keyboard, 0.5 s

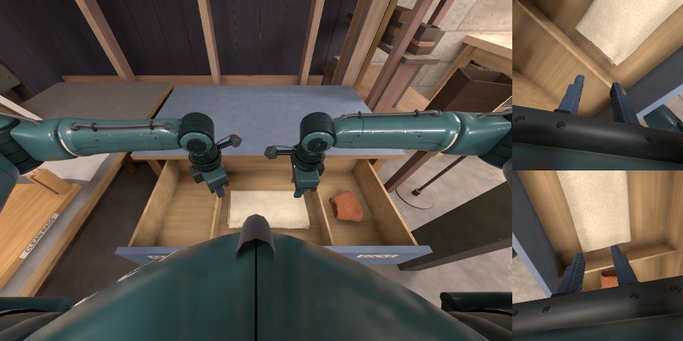R 118 413 284, 1 100 8, -1 -8 100, 39. L -113 412 282, -1 100 9, 50 8 -86, 39. Base. Head 0 50. Camera 1243, 0 77 64, 100 0 0

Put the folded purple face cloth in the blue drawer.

R> a62 r31 w50 i1 L> a52 r32 w50 i1 q47 l4
